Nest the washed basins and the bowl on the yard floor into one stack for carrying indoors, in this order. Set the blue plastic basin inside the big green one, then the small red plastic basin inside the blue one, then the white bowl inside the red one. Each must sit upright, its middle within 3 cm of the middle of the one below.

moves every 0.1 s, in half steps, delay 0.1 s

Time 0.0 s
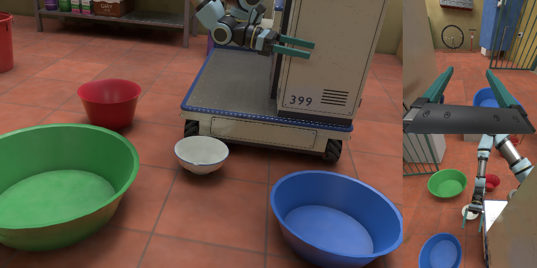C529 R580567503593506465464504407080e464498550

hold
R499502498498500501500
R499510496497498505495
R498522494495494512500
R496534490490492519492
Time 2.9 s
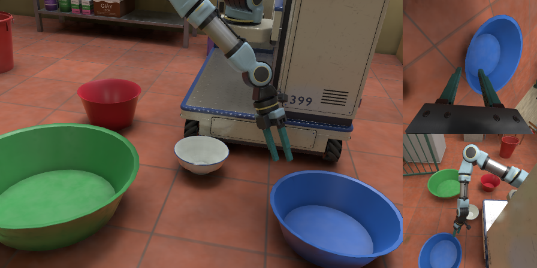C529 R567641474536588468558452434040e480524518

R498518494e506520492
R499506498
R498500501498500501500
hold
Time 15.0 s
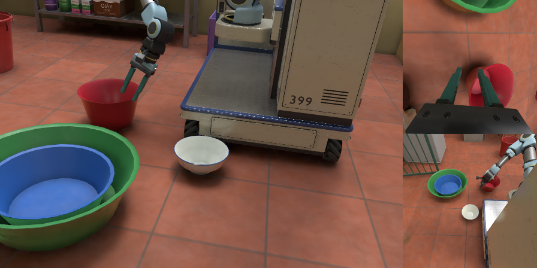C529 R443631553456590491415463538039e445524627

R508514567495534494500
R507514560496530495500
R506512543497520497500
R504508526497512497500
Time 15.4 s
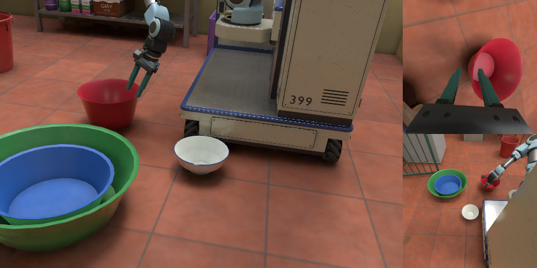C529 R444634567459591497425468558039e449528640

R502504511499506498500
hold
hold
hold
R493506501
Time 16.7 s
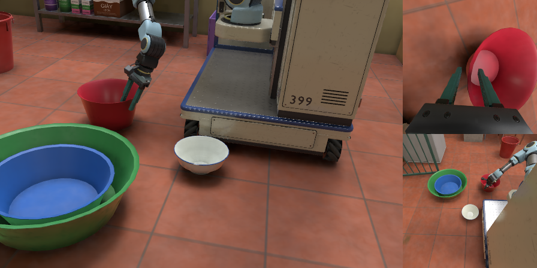C529 R437650570460592498427469561039e449540643

hold
R500498500
hold
R500498500500500500461
hold
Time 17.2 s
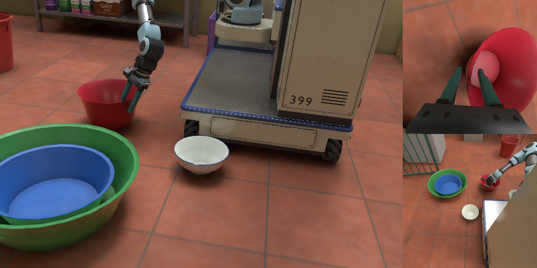C529 R436652570460591498427469561039e449541643

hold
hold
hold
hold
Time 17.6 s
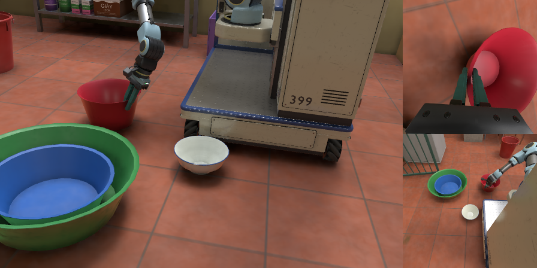C529 R436652570460591498427469561011e449541643

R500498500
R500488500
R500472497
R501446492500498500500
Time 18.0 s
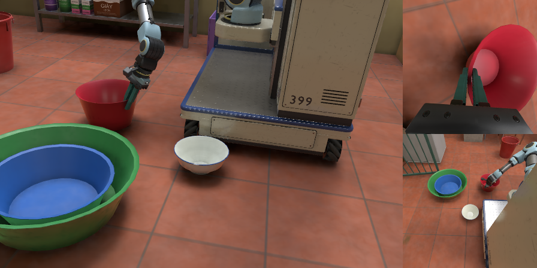C529 R436651570459591498427469561010e449541643

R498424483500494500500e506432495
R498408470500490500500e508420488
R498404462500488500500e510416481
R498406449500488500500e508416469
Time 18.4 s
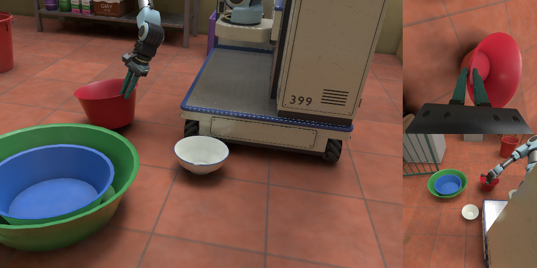C529 R436636566460591496425469558013e450527642

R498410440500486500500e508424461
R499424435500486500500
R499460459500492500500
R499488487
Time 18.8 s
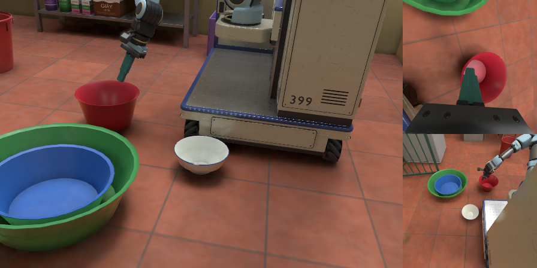C529 R436617554460591492419469550000e452511634

hold
R500500500500500500540
R503510503500502500500
R506520510500504500500
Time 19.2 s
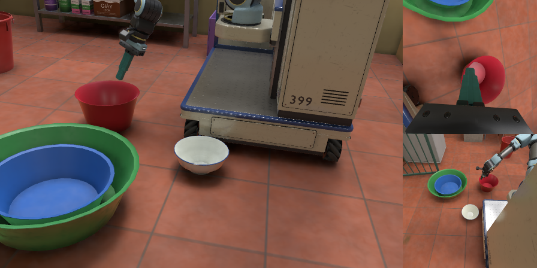C529 R435616552460591492419469549006e451510632

R510540521500508500500
R512560529500512500500
R513572531500514500500e482572513
R511574530500514500500
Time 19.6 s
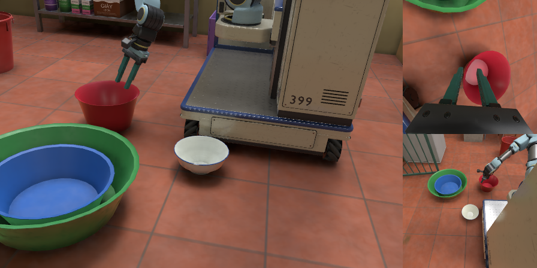C529 R437625556460591494421469554037e449517633

R503572524500512500500
R495568518500508500500
R487562509
R481556503e494552502
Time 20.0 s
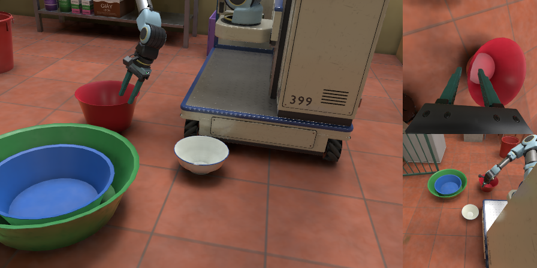C529 R437642562460592498427469561040e446534635

R482544500
R487530501
R494514500
hold
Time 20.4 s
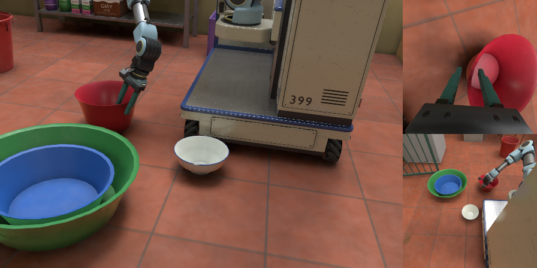C529 R434651562460592498427469560040e445541635

hold
R500504506498502501480
R501510510500502500460
R502506509500500500500
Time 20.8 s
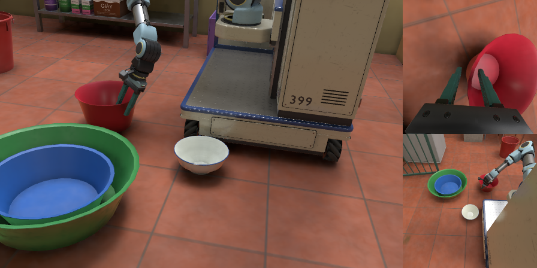C529 R434652562460591498427469561038e445541635

hold
hold
R500500500
hold
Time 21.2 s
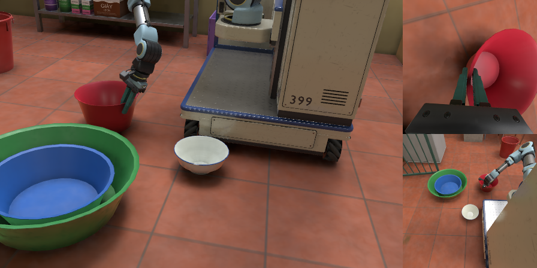C529 R434652563459591498427469561010e446542636

R502498499
R502488499
R500470497
R499444490499496498500
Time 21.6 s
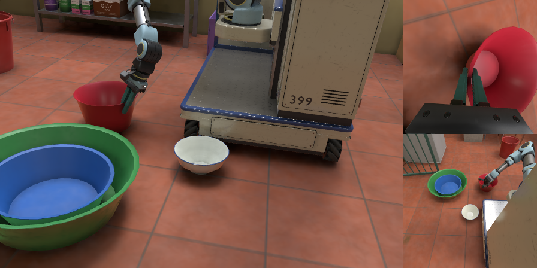C529 R434652563459591498427469561010e445541636

R497418481500492500500
R499402472501490502500e509416486
R500396460501488502500e511416480
R499400448501486502500e511418470
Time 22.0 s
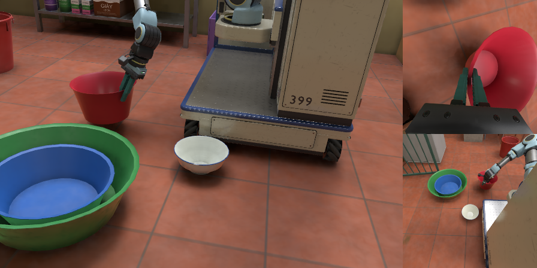C529 R434633558460592495423470557010e448522634

R497406436500482503500
R498416425500480503500
R499426416501480502500
R499438405501480502500e496468437
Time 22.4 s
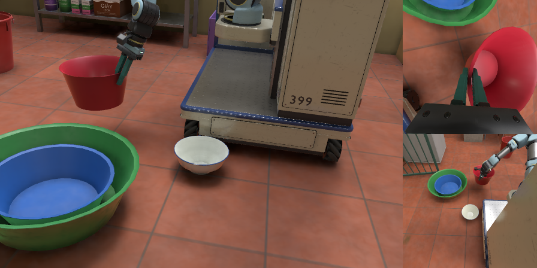C529 R434614544461591490417469546010e450507623

R500450399500480503500
R500464394498480501500
R499474389498478501500
R499484389500478503500e486514417
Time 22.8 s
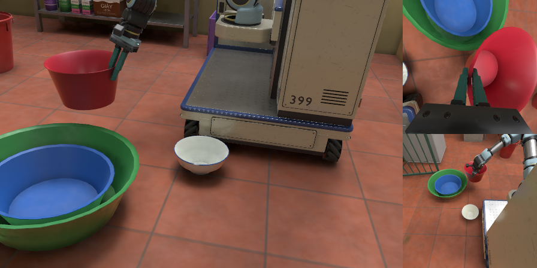C529 R434605521463591484411469533010e447505608

R501492388500480503500e484524418
R501498388500480503500e487528416
R499504389500478503500
R499512389500478503500
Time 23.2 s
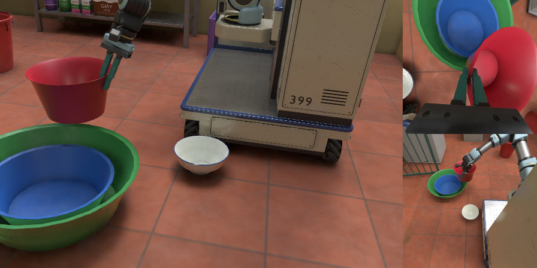C529 R434604500464591479407468520010e445509594

R500520391500478503500
R501532395498478501500e500550418
R501544401498478501500e501560422
R501558409500480503500e504566428
